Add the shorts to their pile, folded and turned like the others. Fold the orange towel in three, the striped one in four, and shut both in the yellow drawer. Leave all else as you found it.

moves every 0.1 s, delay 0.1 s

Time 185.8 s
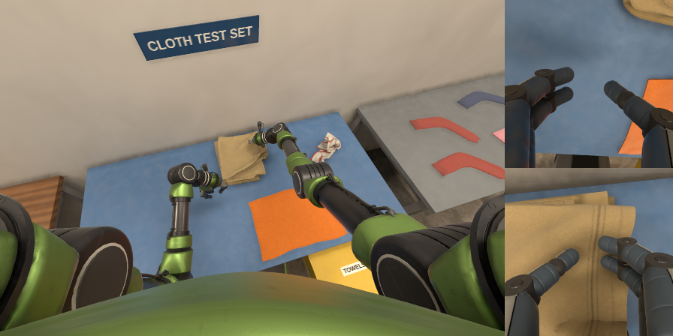C562 R509715409485584552596500527021t500481646i512518647m488520647e546632307 L459701326500600500596500527031t500524646i512477647m488477647e445655235 E500562

R505477492492500497500
R507478491492500497500t500498500i500502500m500501500
R512479489492500498500m500501500
R516480487492501498500t500498500i500502500m500502500
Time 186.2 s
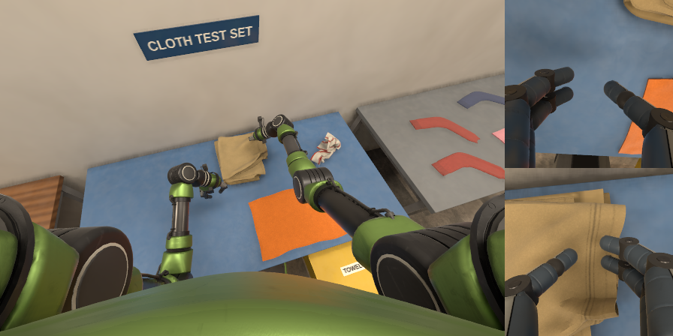C562 R511708407488589544596500527024t500479646i512520647m488520647e546634304 L459701326500600500596500527031t500524646i512477647m488477647e445655235 E500562

R520483484492500498500
R523484483492500498500t500498500i500502500m500502500
R525487482493500498500t500499500i500501500
R525489482493500498500t500499500i500502500m500502500
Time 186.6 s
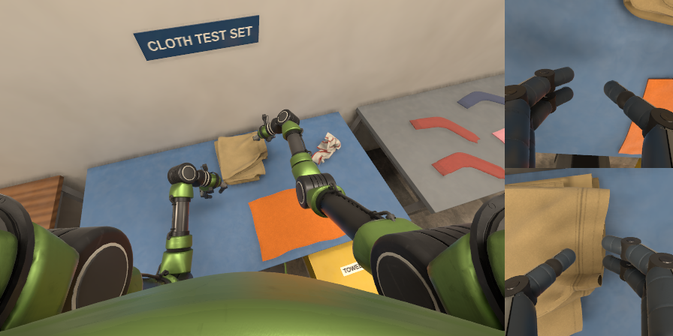C562 R518703401490593536596500527028t500477646i512522647m488522647e549637301 L459701326500600500596500527031t500524646i512477647m488477647e445655235 E500562

R523492483494500498500t500499500i500501500
R521494485495500498500
R514496489
hold
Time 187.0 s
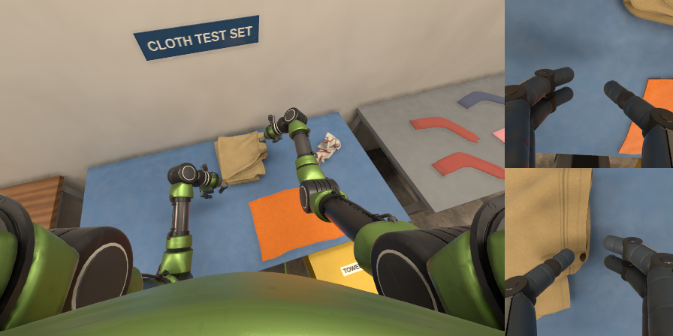C562 R524701396491595531596500527030t500476646i512523647m488523647e552640298 L459701326500600500596500527031t500524646i512477647m488477647e445655235 E500562

hold
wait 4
R500499500
hold
hold
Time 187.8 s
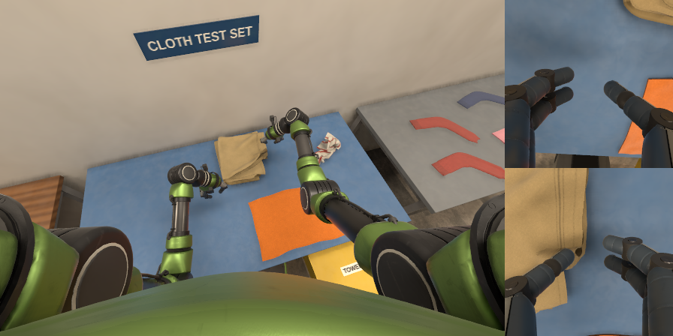C562 R525701396492595530596500527030t500476646i512523647m488523647e552640298 L459701326500600500596500527031t500524646i512477647m488477647e445655235 E500562

R500500499
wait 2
R490500492499499500500 L499499499500499500500
R480501486498499500500 L498499500
R471502480497498500500 L496499501500498500500
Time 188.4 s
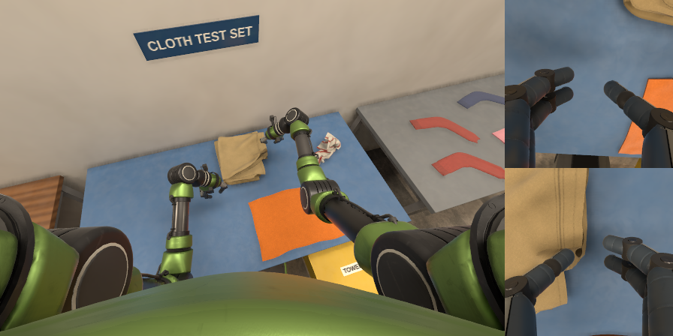C562 R524701395491595530596500528030t500476646i512523647m488523647e551640297 L459701326500600500596500527031t500524646i512477647m488477647e445655235 E500562

R468501477497498499500 L495498501500498500500
R466502474497498499500 L494498501500498500500
R465502472497497499500 L494498501500498500500
R465502470497497500500 L494499501500497500500
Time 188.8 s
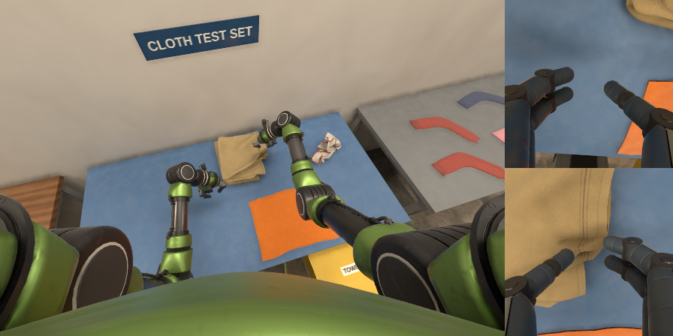C562 R513702388492596526596500529030t500476646i512523647m488523647e547643292 L457701327500600500596500529031t500524646i512477647m488477647e445655236 E500562

R465502468497497500500 L494499501500497500500
R465501467497497500500 L494499501500497500500
R465502465497497499500 L494499501500497501500
R466502463497497499500 L493499501500497501500
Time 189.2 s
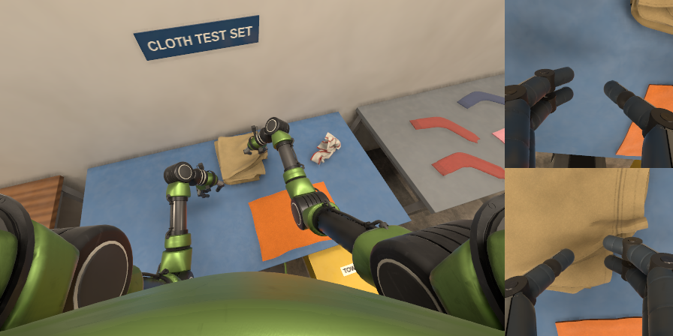C562 R502703378491597523595501533030t500476646i512523647m488523647e544646287 L455700327500600500595500532031t500524646i512477647m488477647e445655236 E500562

R466502461497497499500 L493499501500497500500
R467502460496497499500 L493499501500497500500
R468502458496497499500 L493500501500497500500
R470502457496497499500 L493500501500497500500
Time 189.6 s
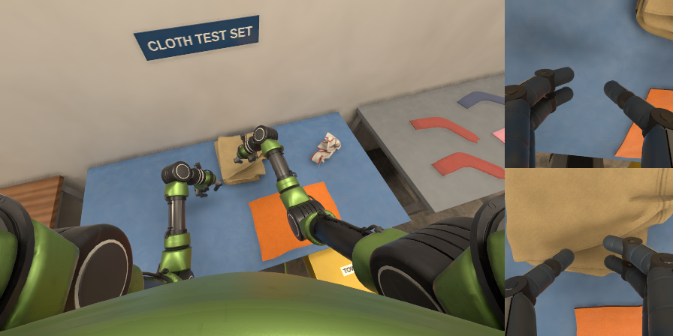C562 R490704366492598519593500536030t500476646i512523647m488523647e541648280 L453700328500600500594500535031t500524646i512477647m488477647e446655236 E500562

R472502455497497499500 L493501501500497500500
R473502455497497499500 L493501501500497500500
R474502453496497499500 L493502501500497500500
R476502453496497499500 L492502501500497500500
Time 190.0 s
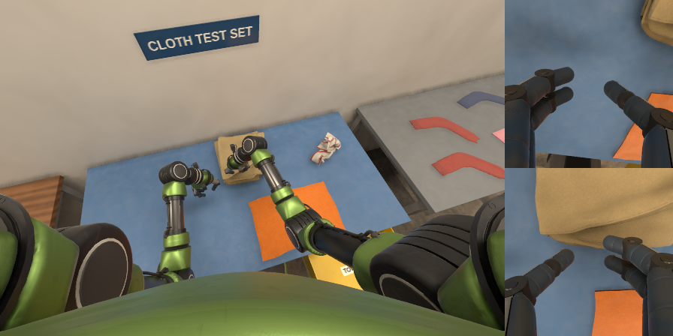C562 R481705352493599515592500539030t500476646i512523647m488523647e540651272 L450701329500600500592500538031t500524646i512477647m488477647e446655237 E500562

R478502453496497499500 L492503501500497500500
R480503452497497499500 L493503501500497501500
R481503452497497499500 L493503501500497501500
R483502452497497499500 L493504500500497501500
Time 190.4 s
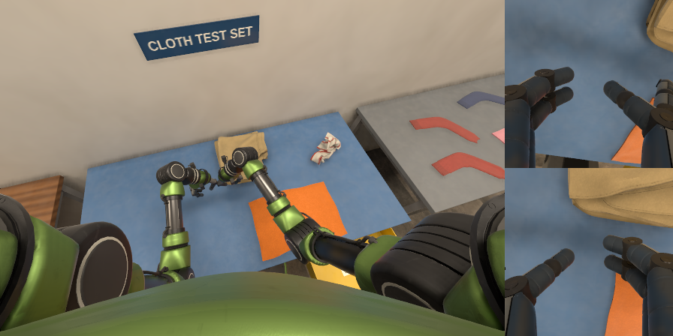C562 R473706337494599511591501542030t500476646i512523647m488523647e541653265 L448702329500600500591500542031t500524646i512477647m488477647e446656238 E500562

R486502453497497499500 L493504500500497500500
R488503453497497499500 L493505500500497500500
R489502454497497499500 L493505501500497500500
R491502454497497499500 L493505501500497500500
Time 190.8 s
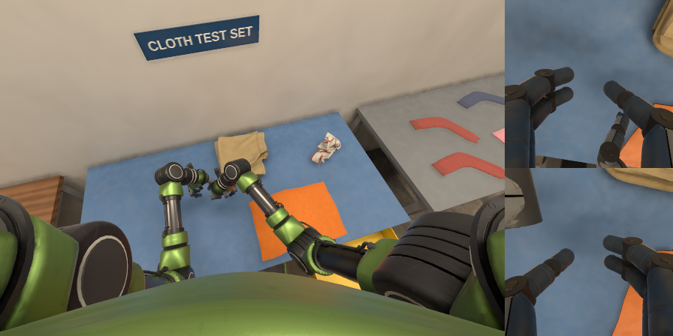C562 R468707322496600508589500545030t500476646i512523647m488523647e543654259 L445704330500600499589500545031t500524646i512477647m488477647e446656238 E500562

R493502455497497499500 L493505500500497500500
R495502456497497499500 L494505500500497500500
R496502457497497498500 L494505499501497501500
R497502459497497498500 L494505500
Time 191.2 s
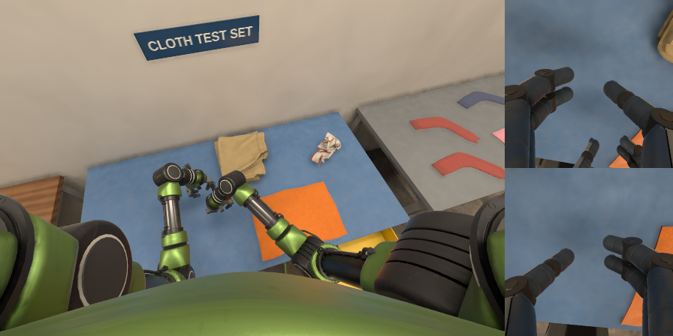C562 R465708307497600505588501548030t500476646i512523647m488523647e546655254 L443705330500600499588500548031t500524646i512477647m488477647e447656238 E500562

R499502461 L494506499500497501500
R500501463497498499500 L494505500
R501501464497498499500 L494505500500497500500
R502500466497498499500 L495504500
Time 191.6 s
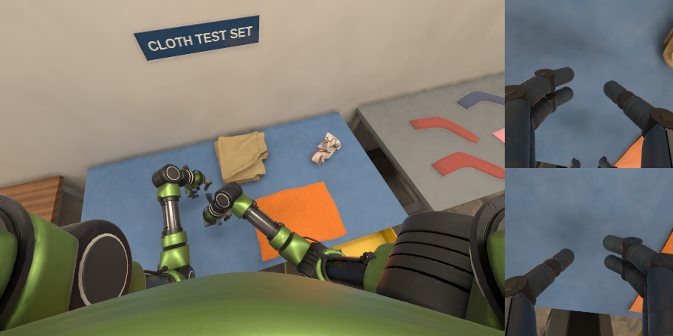C562 R465708295499600502587500550030t500476646i512523647m488523647e549656250 L441707331500600499586501550031t500524646i512477647m488477647e447656239 E500562

R502501469498498499500 L496504499500498500500
R502500478 L497503499
hold
R501500495
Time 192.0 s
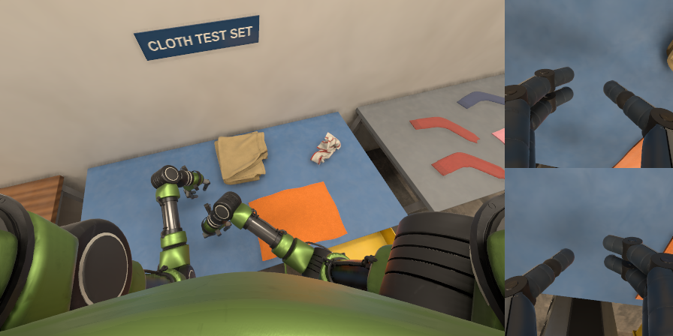C562 R465708286500600500586500552030t500476646i512523647m488523647e552656247 L439709331500600499585501552031t500524646i512477647m488477647e447656239 E500562

R501500498
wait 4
R501500499
hold
hold
B498497496
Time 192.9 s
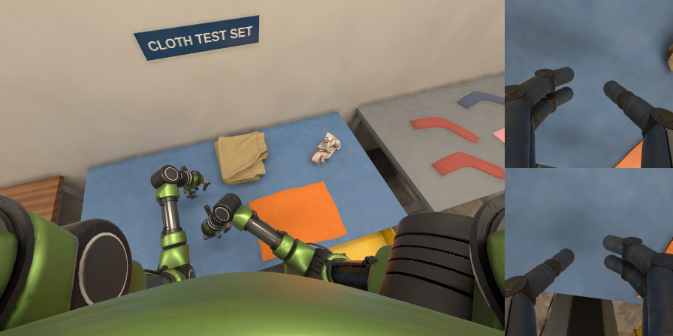C562 R465709285500600500585500553030t500476646i512523647m488523647e552657248 L438710331500600499585501553031t500524646i512477647m488477647e447656239 E500562

B493487486
B485474472
B477462459
R507498496 B472454450
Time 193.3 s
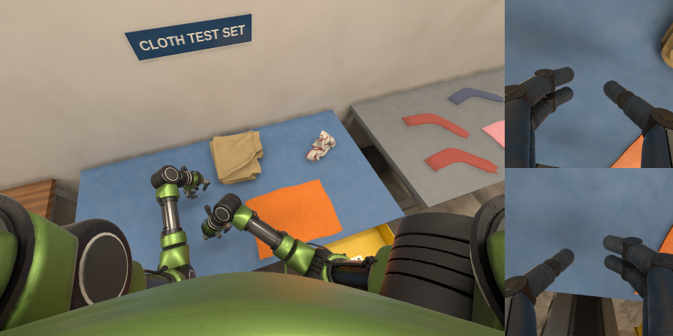C562 R472710284500600499586500550030t500476646i512523647m488523647e563656241 L446710330500600499586500551031t500524646i512477647m488477647e456656236 E500562

B469450445
B469451445
B472456451
B479465461
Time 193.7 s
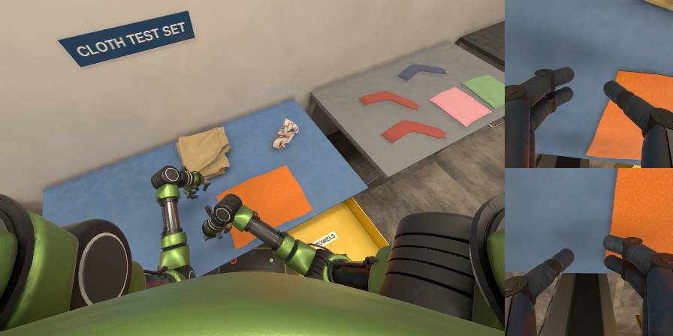C562 R472707282499600500587501550030t500476646i512523647m488523647e560655240 L447707328499600499587501550031t500524646i512477647m488477647e454654235 E500562

B486477473
hold
hold
hold
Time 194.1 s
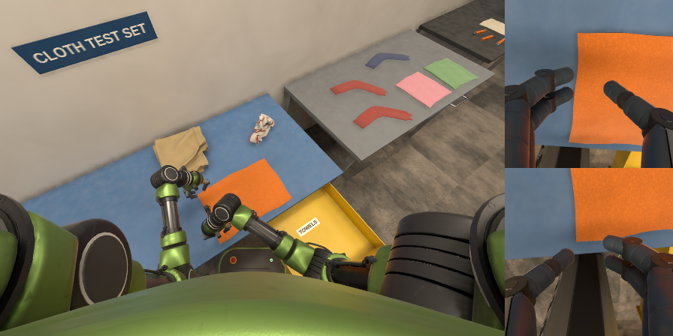C562 R464710281499600500585501552030t500476646i512523647m488523647e550658244 L438710326499600500585501553031t500524646i512477647m488477647e445657235 E500562

hold
hold
hold
E501501
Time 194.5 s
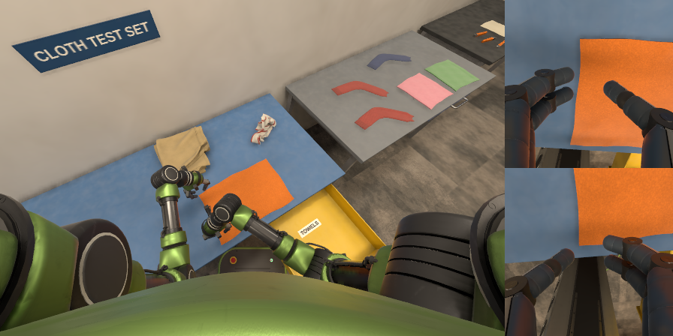C562 R466708285500600499585500553030t500476646i512523647m488523647e554655247 L439708330500600499585501553031t500524646i512477647m488477647e448655238 E500562

E509508
E520516
E523518
hold
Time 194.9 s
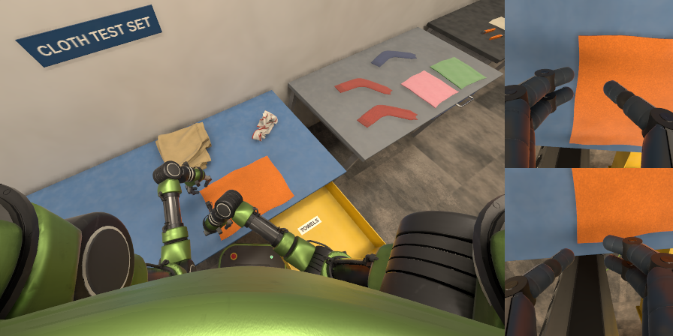C563 R465707288500600500586500551030t500476646i512523647m488523647e552655250 L440708334500600499586501552031t500524646i512477647m488477647e447654242 E503564

hold
hold
hold
hold
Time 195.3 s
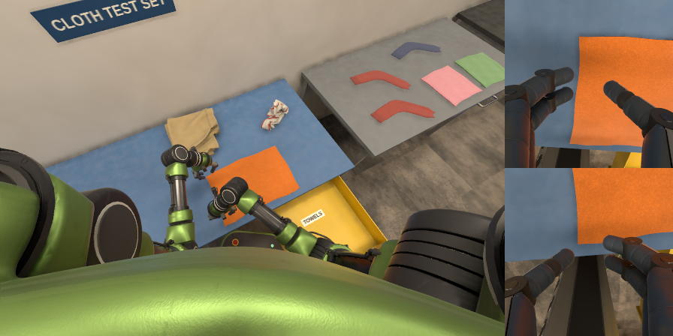C566 R470707291500600500589500545030t500476646i512523647m488523647e554654247 L447707339500600499589501545031t500524646i512477647m488477647e448654246 E505566

hold
hold
R500503500 L501502499
R501506500 L501505499
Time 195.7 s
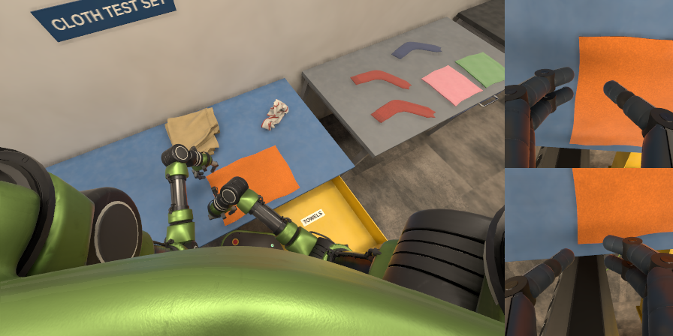C566 R470707292500600500589500545030t500476646i512523647m488523647e554654247 L447707339500600499589501545031t500524646i512477647m488477647e448654246 E505566

R501509500500501500500 L502509499
R502512500 L502512499
R502514501 L502514499
R502515501500501500500 L502515499
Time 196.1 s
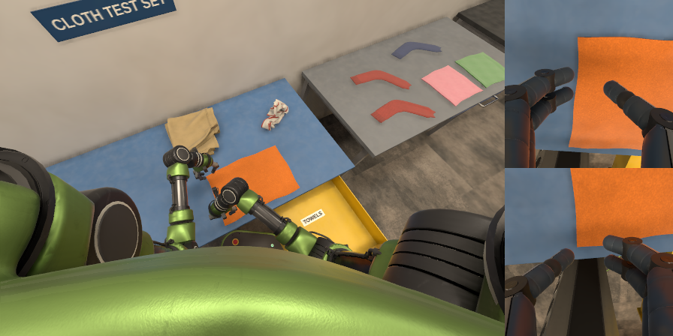C566 R470710292500600499590500544030t500476646i512523647m488523647e554654247 L448711339500600499589501545031t500524646i512477647m488477647e448654246 E505566

R502516501 L503516499
R502517502501501500500 L503517499
R502518502501501500500 L503517499
R502518502501502500500 L503517499
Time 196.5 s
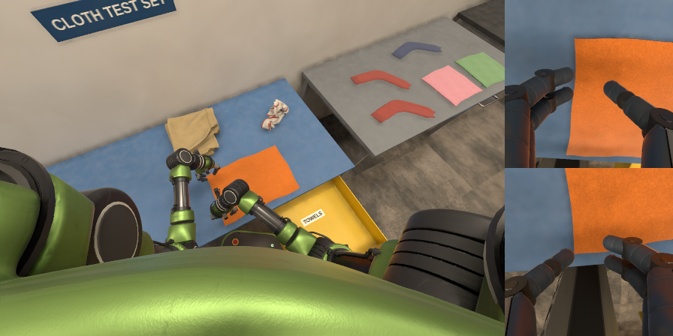C566 R470716293500600500590500543030t500476646i512523647m488523647e554654247 L448716339500600499589501545031t500524646i512477647m488477647e448654247 E505566

R502518502 L503517500501500500500
R502518501 L503518499
R502518501500501500500 L503517499
R502517501500501500500 L502516499
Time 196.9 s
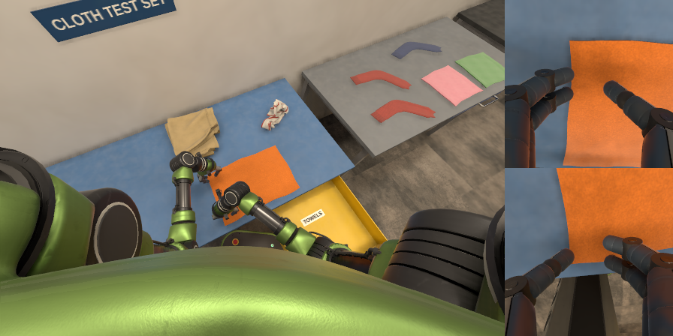C566 R471722294500600500591500542030t500476646i512523647m488523647e553654247 L449722339500600500589500545031t500524646i512477647m488477647e448654247 E505566

R501515501 L502515499
R501514501 L502514499
R501512501501501500500 L502512499
R501510501 L502510500
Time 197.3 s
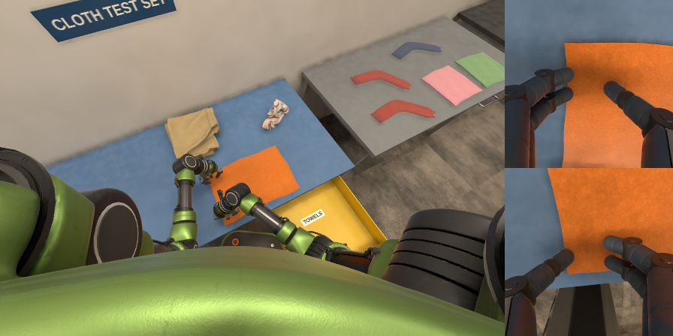C566 R471727294500600500591500541030t500476646i512523647m488523647e552654248 L450727339500600500589500545031t500524646i512477647m488477647e447654248 E505566

R501507500
hold
hold
hold
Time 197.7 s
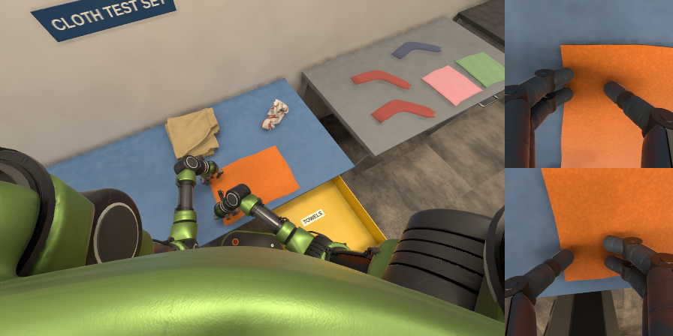C566 R471729295500600500591500541030t500476646i512523647m488523647e552654248 L450729339500600500589500545031t500524646i512477647m488477647e447654248 E505566

hold
hold
L500500499
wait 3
R500500499 L500499499
R500501499 L500500499
R500502499 L500501499
R500503499 L500503499
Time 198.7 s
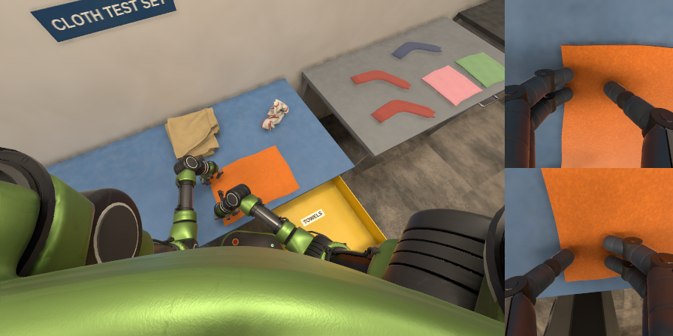C566 R471729295500600500591500541030t500476646i512523647m488523647e552654248 L450729339500600500589500545031t500524646i512477647m488477647e447654248 E505566

R500503499 L500503499
R500503499 L500503499
R500503499
Rm500499500
